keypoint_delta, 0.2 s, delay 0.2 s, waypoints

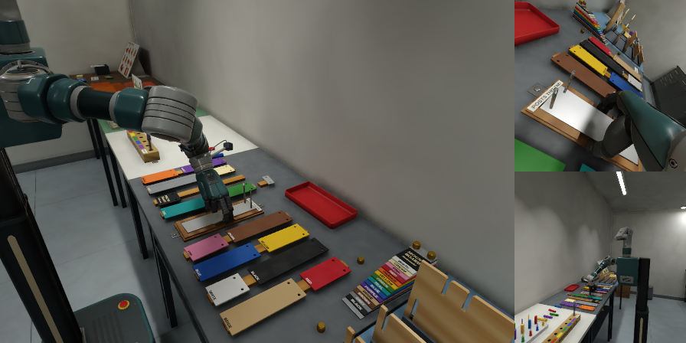R -110 575 799, 4 100 1, 53 -2 -85, 63, tips 14 8 124, 24 85 125, 6 86 125, -10 41 62, -21 40 56. Base. Camera 598, 0 47 88, 100 0 0

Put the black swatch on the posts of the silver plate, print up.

R506499499490501499493501491t500500500i500499500m500500500r500500503l500500500 B500500500
